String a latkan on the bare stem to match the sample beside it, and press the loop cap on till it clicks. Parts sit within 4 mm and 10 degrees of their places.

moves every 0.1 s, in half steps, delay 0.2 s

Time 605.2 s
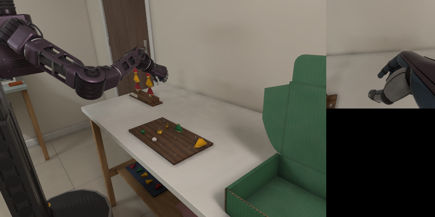C522 R493570512498582557600500503016t513519605i512560605m505537562r492534555l482533550e438543428

R525532403500540500500
R524532405498540500500
R526532406498540500500
R526530408498540500500
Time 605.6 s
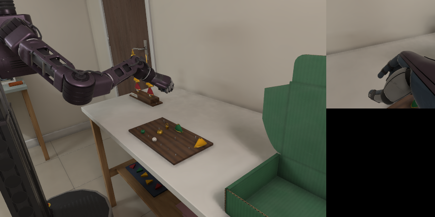C522 R498577492514582556597500475016t513519605i512560605m505537562r492534555l482533550e432543418

R526532406500542500500
R526532406500542500500e483498479
R526532408498540500500e487498484
R526530408498540500500e488500489
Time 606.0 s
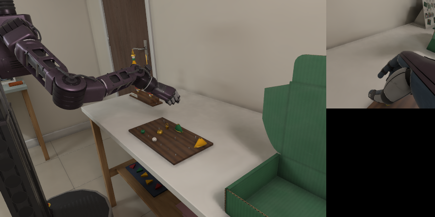C522 R504583472529582550586501449016t513519605i512560605m505537562r492534555l482533550e427544412

R526532406500540500500e489506493
R526532406500540500500e492508498
R526532406498542500500e497510505
R525530409498540500500
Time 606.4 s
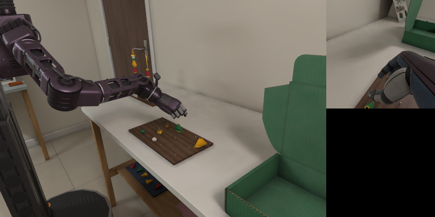C522 R511591450543582538566501425016t513519605i512560605m505537562r492534555l482533550e424545409

R525530411498540500500
R522526423498534500500
R516518444498526500500
R508510467500516500500
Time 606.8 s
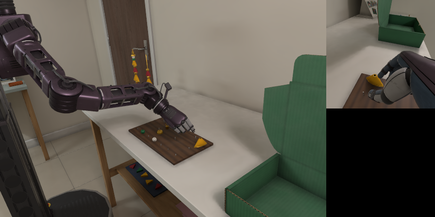C522 R516596433551582527546500411016t513519605i512560605m505537562r492534555l482533550e424546411

R503504486
hold
hold
hold
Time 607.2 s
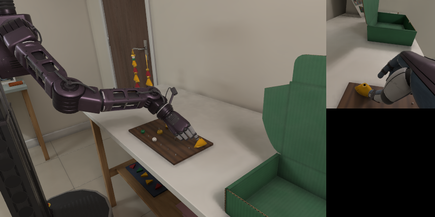C522 R518598427553582522537500407016t513519605i512560605m505537562r492534555l482533550e425548413

hold
hold
R500496502
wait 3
R507508504
R516518508
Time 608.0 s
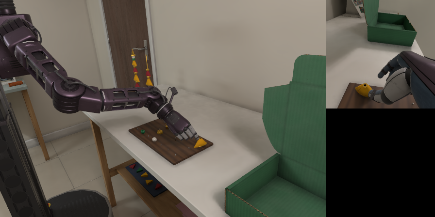C522 R518598427553582522537500407016t513519605i512560605m505537562r492534555l482533550e425548413

R523530514
R525534515
R518532511
R509526506
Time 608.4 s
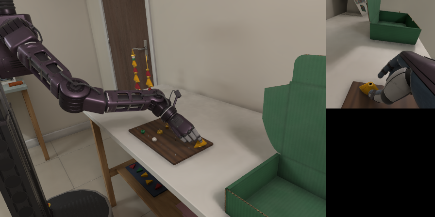C522 R522603429553582522537500407016t513519605i512560605m505537562r492534555l482533550e427549418

R501514504
hold
hold
hold
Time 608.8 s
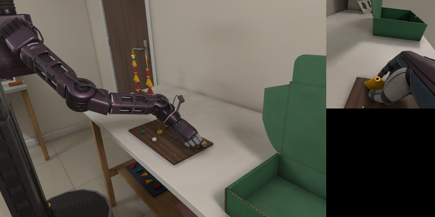C522 R524607430553582521537500407016t513519605i512560605m505537562r492534555l482533550e430552424

Rt500506500i500495500
hold
Rt500506500i500495500
Rt500506500i501495500
Rt500506500i501495500
